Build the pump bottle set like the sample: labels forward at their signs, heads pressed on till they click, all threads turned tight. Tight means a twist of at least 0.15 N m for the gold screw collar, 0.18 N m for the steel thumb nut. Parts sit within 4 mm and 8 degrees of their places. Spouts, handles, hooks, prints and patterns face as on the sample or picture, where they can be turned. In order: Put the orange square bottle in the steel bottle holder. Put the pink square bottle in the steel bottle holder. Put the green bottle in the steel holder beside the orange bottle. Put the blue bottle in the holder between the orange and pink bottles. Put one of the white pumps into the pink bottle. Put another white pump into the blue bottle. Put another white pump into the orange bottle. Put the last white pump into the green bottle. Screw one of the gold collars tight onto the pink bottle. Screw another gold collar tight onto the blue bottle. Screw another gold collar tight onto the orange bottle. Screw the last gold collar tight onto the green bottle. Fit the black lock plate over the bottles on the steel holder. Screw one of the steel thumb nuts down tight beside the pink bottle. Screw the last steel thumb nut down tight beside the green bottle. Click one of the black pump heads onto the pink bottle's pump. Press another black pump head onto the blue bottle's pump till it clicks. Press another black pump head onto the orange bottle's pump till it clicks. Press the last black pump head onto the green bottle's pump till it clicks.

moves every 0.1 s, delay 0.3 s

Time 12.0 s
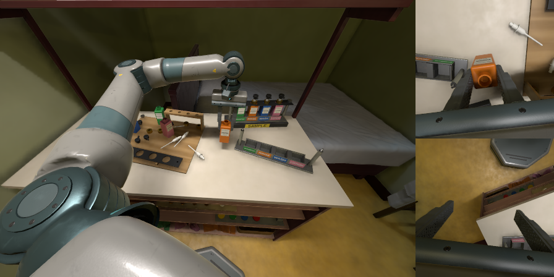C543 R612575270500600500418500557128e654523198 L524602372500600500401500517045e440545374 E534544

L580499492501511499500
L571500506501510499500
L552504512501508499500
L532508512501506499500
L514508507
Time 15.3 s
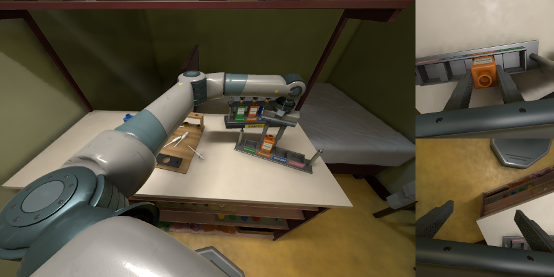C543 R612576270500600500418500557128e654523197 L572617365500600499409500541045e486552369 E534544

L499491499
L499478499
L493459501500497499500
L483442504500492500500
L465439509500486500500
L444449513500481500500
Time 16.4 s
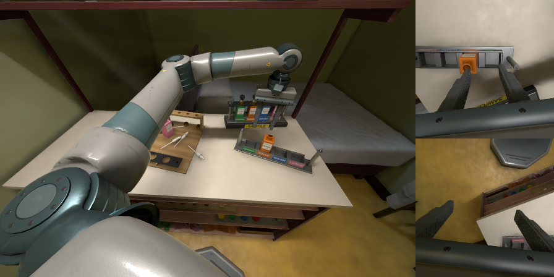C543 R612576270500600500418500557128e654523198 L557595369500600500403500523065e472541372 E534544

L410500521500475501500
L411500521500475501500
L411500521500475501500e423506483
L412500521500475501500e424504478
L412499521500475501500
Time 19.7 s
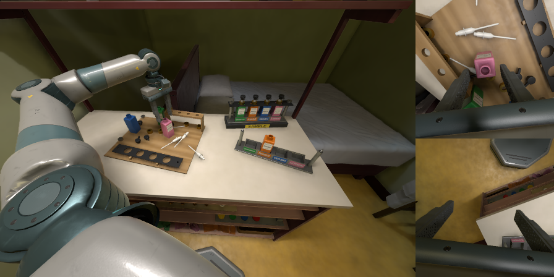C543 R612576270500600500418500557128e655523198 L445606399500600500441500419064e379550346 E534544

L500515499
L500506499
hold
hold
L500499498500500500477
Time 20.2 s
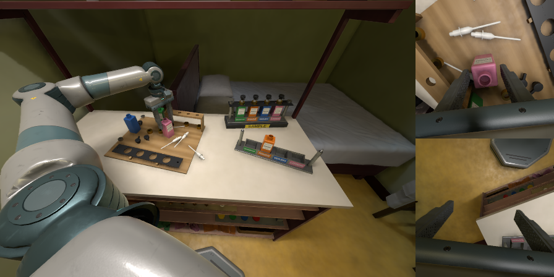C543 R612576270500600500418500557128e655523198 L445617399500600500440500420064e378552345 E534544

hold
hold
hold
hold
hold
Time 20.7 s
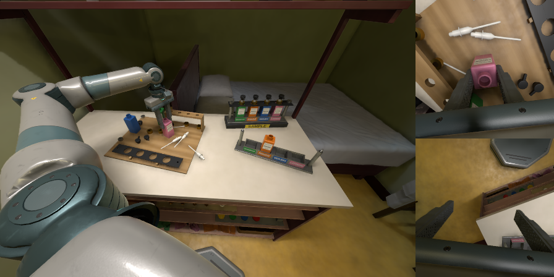C543 R612576270500600500418500557128e655523198 L445618399500600500440500420045e378553345 E534544

L502485498
Re500500501 L508474495500502500500e505492505
L529470484500507500500
L551474471500512501500
L568481462500517501500
L576485458500519500500
L578488456500520499500e548493534
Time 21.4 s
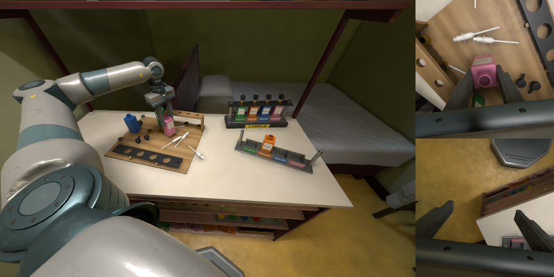C543 R612576270500600500418500557128e655523198 L449611396501600500437500422045e380551346 E534544

L579489455500520499500e554491535
L579489455499520499500e560489535
L579490456499520500500
L580491457499519500500
L581493459500519499500
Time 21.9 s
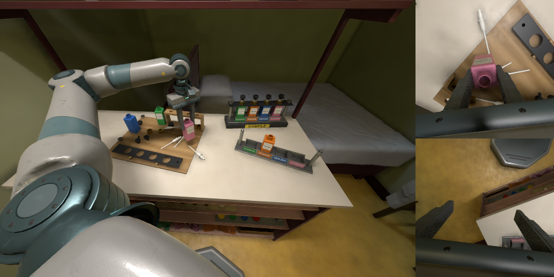C543 R612576270500600500418500557128e655523198 L479606380500600500419500441045e395548358 E534544

L581495460500520499500e582494525
L581497461500520499500e585494520
L582498462500520499500e590492514
L583499463500520499500
L583499464500520499500
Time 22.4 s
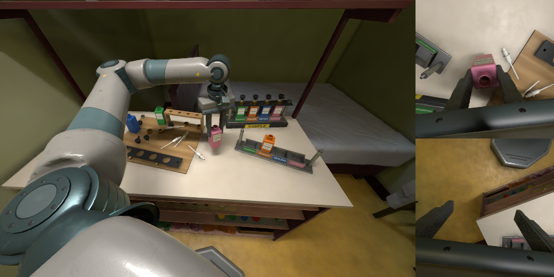C543 R612576270500600500418500557128e654523198 L511603363499600500406499465045e424545371 E534544

L583499464500520499500
L582499465500519499500
L583499467500519499500
L585499474500520499500
L586499484500520499500
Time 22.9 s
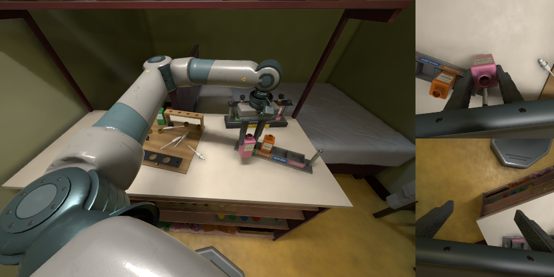C543 R612576270500600500418500557128e654523198 L545603349499600500400499493045e460542374 E534544

L587499498500520499500
L585498511501519498500
L580498522501519498500
L573499528501518498500
L556503525501514499500
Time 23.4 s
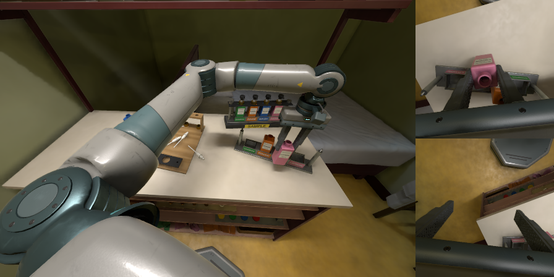C543 R612576270500600500418500557128e654523198 L579603341499600499402499520045e495543365 E534544

L536507518502510499500
L517507511
L505504507
L500501504500501499500
hold
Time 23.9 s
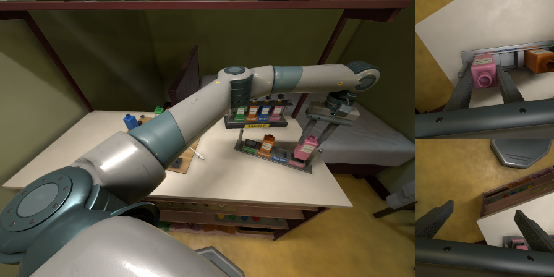C543 R612576270500600500418500557128e653523198 L604604349499600499408499540045e518543351 E534544

hold
hold
L498507500
L497516500
L497525500
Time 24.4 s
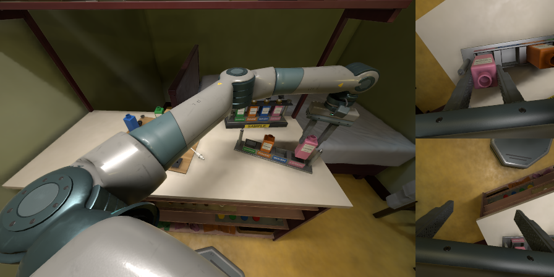C543 R612576270500600500418500557128e654523198 L605605350500600499409500541045e520544350 E534544

L498529500
L498526500
L499521499
L499513499
hold
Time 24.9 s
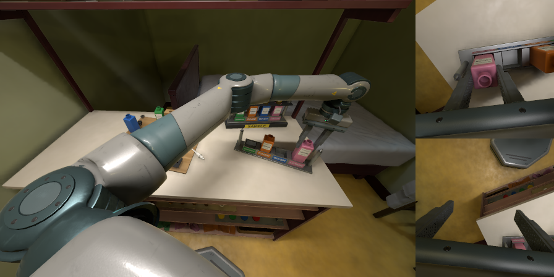C543 R612576270500600500418500557128e654523198 L605613351499600499409500541045e520548351 E534544

hold
hold
hold
L499499499500500500511
hold
hold
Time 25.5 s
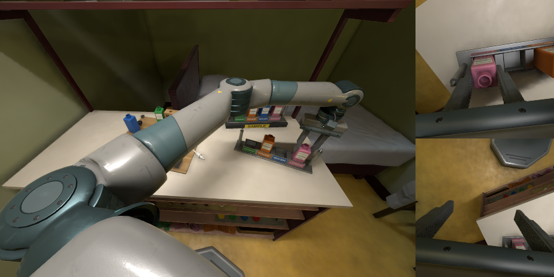C543 R612576270500600500418500557128e654523198 L605618351499600500409500541045e520551351 E534544

hold
L498491500
L498478500
L493459502500497499500
L484441506500491499500
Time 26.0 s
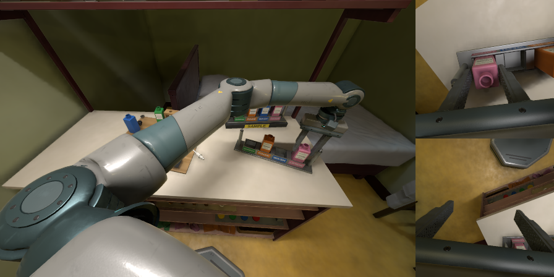C543 R612576270500600500418500557128e654523198 L605618350499600500409499541056e520551351 E534544

L467438513500485500500
L447449521500480500500
L430467529499477500508
L420482533499475500500e428490538
L416492535499474500500
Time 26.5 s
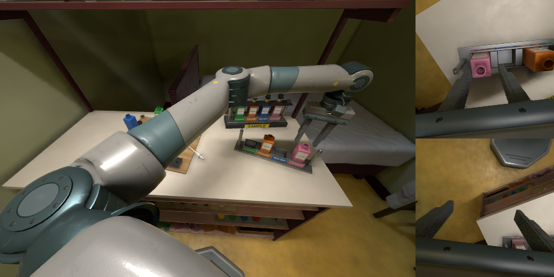C543 R611576270500600500418500557128e653523198 L601602352500600500406500534056e515542353 E534544

L415497534499474501500
L415499534499474501500
L414500534500474501500
L414500535500474501500
L414500535500475501500
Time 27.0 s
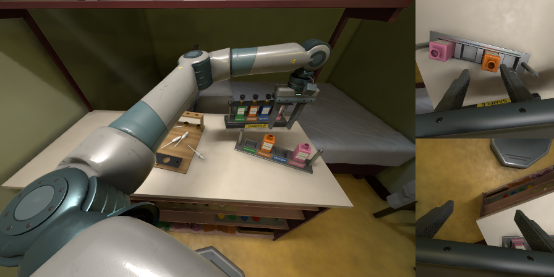C543 R612575270500600500418500557128e654523197 L572593365501600500400501501064e487537368 E534544

L415500535499475501500
L415500534499475501500e425504500
L416500534500474500500e425502495
L416499534500474500500
L416499534500474501500
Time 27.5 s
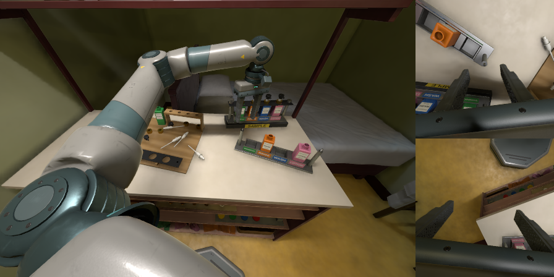C543 R612575270500600500418500557128e654523197 L539593380500600500406500466064e454539374 E534544

L416499534500475501500
L416499534500475501500
L416499534500474501500
L416500534500474501500
L416500534500474501500e451505478
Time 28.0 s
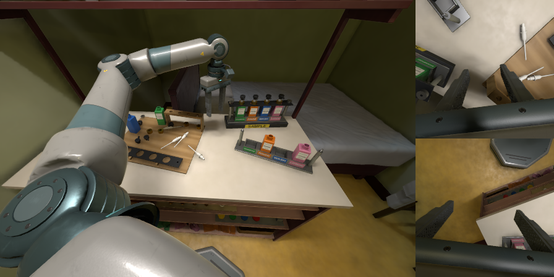C543 R612576270500600500418500557128e654523197 L506594394501600499424500435064e425541371 E534544

L416499534500475500500e457503479
L416499534501475500500e462503480
L416500534501475501500e467504481
L416501534501474501500e472505483
L419508533501474501500e476505484
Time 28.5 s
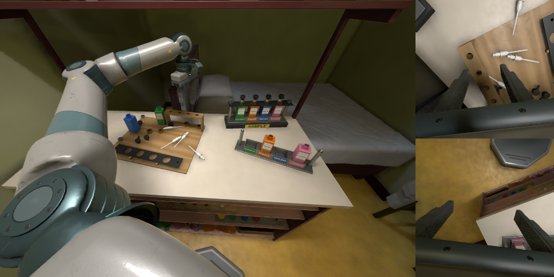C543 R612576270500600500418500557128e654523197 L473594408501600499452499413064e403543362 E534544

L423518531501475501500
L438526525501478501500
L459527516501484501500
L479521508501490501500
L492512503
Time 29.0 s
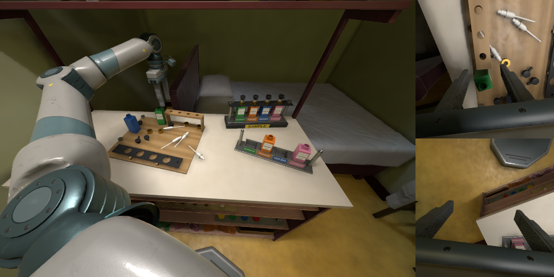C543 R612576270500600500418500557128e655523198 L440596423501600499485499401064e391545355 E534544

L498504500
hold
hold
L500511498
L500524498
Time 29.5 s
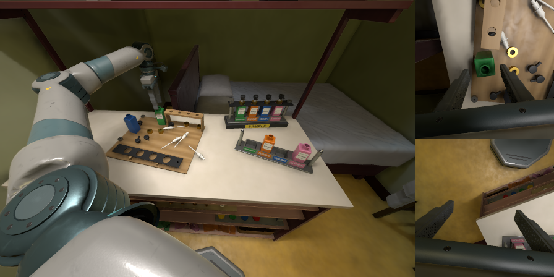C543 R612576270500600500418500557128e655523197 L429604427500600500500500400064e388548353 E534544

L500533497
L500534498
L500525498
L500515498
hold
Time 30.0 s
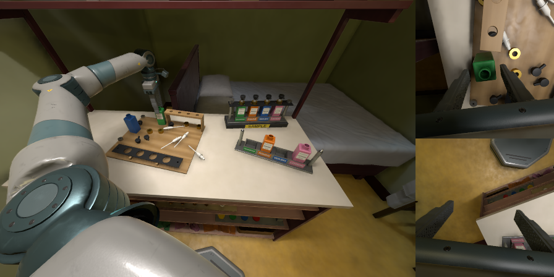C543 R612576270500600500418500557128e655523198 L429612427500600500500500400064e387549353 E534544

hold
hold
L500499499500500500477
hold
hold
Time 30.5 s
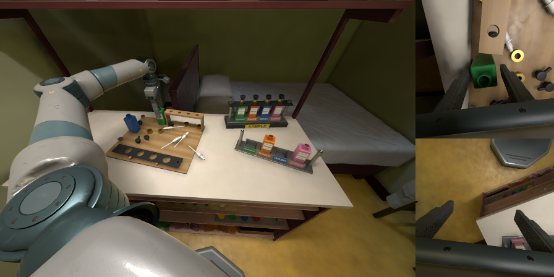C543 R612576270500600500418500557128e655523198 L429617427500600500500500400064e387551352 E534544

hold
L501498499500500500495
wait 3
L499485497
L499472492500501500500
L498462474500503500500
L502461455500504500500
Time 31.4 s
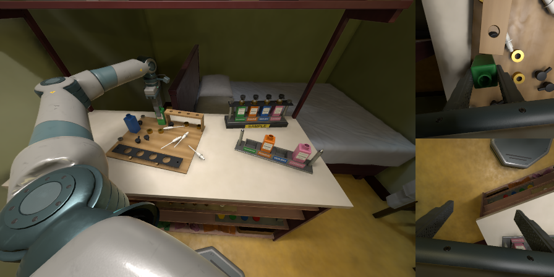C543 R612576270500600500418500557128e655523197 L429617427500600500500500400046e387551353 E534544

L520468444500505500500
L542478443500506500500
L562488448499506500500e506496505
L574495453499507500500e519494516
L578498457499507500500e526494522
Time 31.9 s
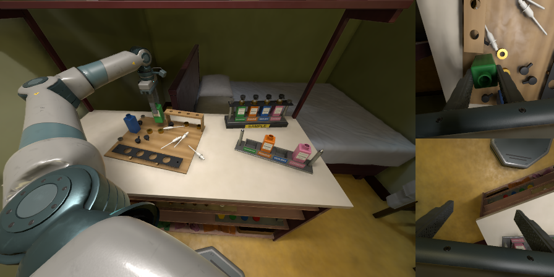C543 R612576270500600500418500557128e655523198 L430606416500600501497501400046e381549347 E534544

L579499458499507499500e533494526
L579499458499506499500e539495529
L579499458499506499500e546493531
L579499458499506499500
L579499459499506499500
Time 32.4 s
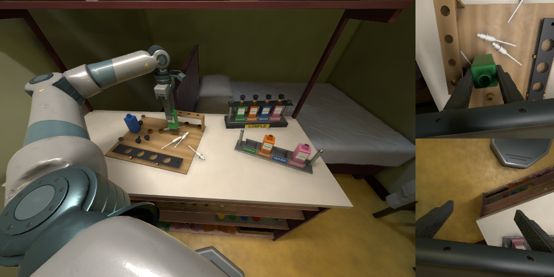C543 R612576270500600500418500557128e654523198 L457603398499600501488501401046e386548352 E534544

L579499459499507500500
L578499459500507500500
L578499459500507500500e569491526
L578499459500506499500
L578499460500506499500
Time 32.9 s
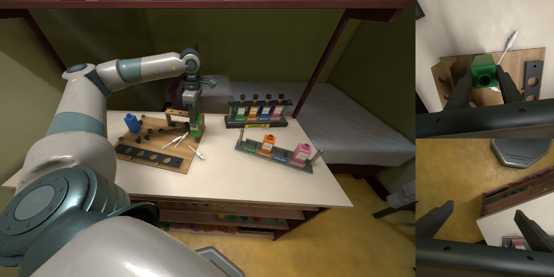C543 R612576270500600500418500557128e654523198 L488602382500600500479500402046e406545364 E534544

L577499460500506499500
L578499463500506499500
L579499469500506499500
L578499486500506499500e579498501
L573499505500506499500e571498497
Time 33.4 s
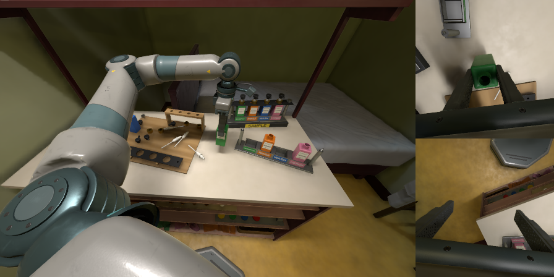C543 R612575270500600500418500557128e654523198 L519602366499600500471500404046e435541373 E534544

L557499526500506499500e555498495
L540501539500505499500
L523504538501504499500
L511507529501503499500
L503507516
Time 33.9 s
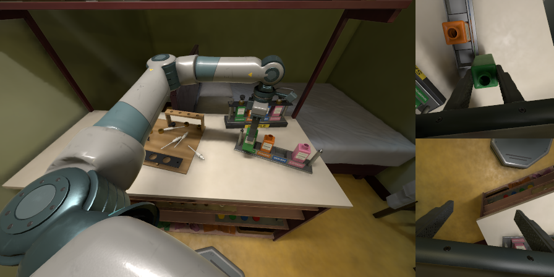C543 R612576270500600500417500557128e654523198 L549603362499600499463499407046e465541373 E534544

hold
hold
hold
hold
L499499500
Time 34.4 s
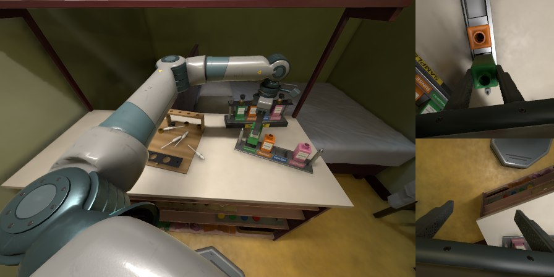C543 R612575270500600500418500557128e654523197 L556604372500600500459500409046e471542373 E534544

L499500500
L499507500
L498515500499500499500
L498524500
L498529500
L498526499
L499521498
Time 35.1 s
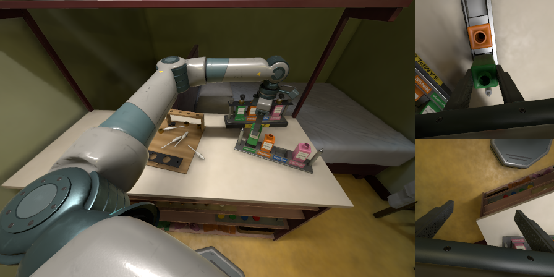C543 R612575270500600500418500557128e654523198 L556607373500600500459500409046e471543373 E534544

L499512499
hold
hold
hold
hold
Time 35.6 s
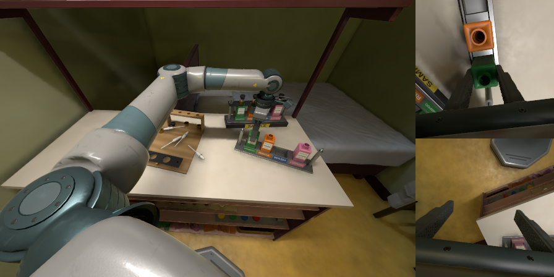C543 R612575270500600500418500557128e654523197 L556616373500600499459499409046e470548373 E534544

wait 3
L498500500
hold
hold
L499499500500500500511
hold
hold
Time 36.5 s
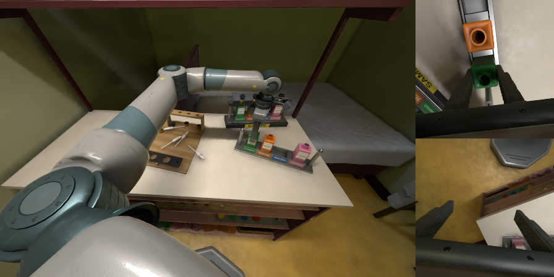C543 R612575270500600500418500557128e654523197 L555617373501600499459499409046e470549373 E534544

L499499499
L498492499
L498478499
L489462502501496500500
L472450505501491500500
L450450510500485500500
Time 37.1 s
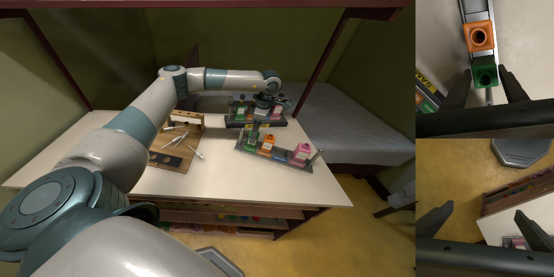C543 R612575270500600500418500557128e654523197 L555617373500600499459499409057e470549373 E534544

L431461514500480500500
L418475517499476500507e425489500
L413487518500475500500e420495496
L411494518499474501500e418498491
L411497517499474501500e419503486
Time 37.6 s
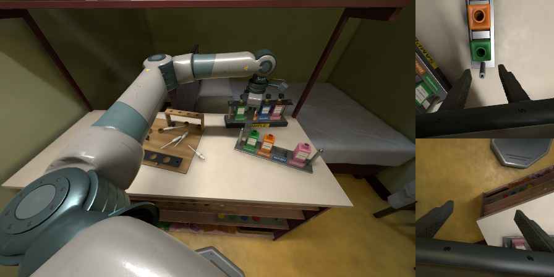C543 R612575270500600500418500557128e654523198 L543600376501600500472500404057e457541374 E534544

L411498517499474501500
L411499517500475501500
L411499518500475501500
L411499518500475501500
L411499518500474501500
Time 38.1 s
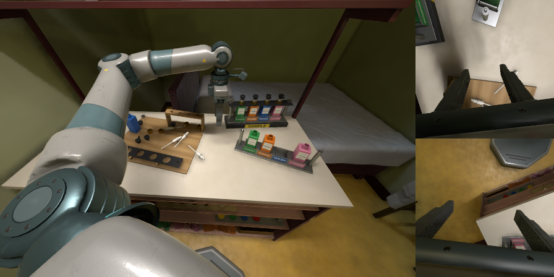C543 R612576270500600500418500557128e654523197 L509597383501600499507499400064e424540370 E534544

L411499517500474501500e439508465
L411500517500474501500e442507462
L411499517500474501500
L411500517500474501500
L411499517500474501500
